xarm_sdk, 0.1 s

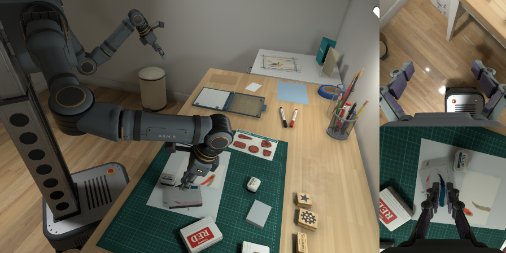R 329 -583 66, -25 25 -93, 52 85 8, 13. L 548 217 130, 50 0 -87, 0 -100 0, 106. Camera 131 -1028 646, 34 72 -61, 91 -42 1
right.set_servo_cartesian([328.8, -583.0, 65.7, 174.9, -20.2, 150.3])
right.set_gripper_position(107)
left.set_servo_cartesian([548.4, 216.8, 130.2, 179.9, -30.1, 0.1])
left.set_gripper_position(850)

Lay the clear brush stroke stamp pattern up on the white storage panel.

right.set_servo_cartesian([338.1, -586.3, 68.3, 177.7, -18.5, 141.8])
right.set_gripper_position(85)
left.set_servo_cartesian([548.4, 216.9, 130.1, 179.9, -30.1, 0.1])
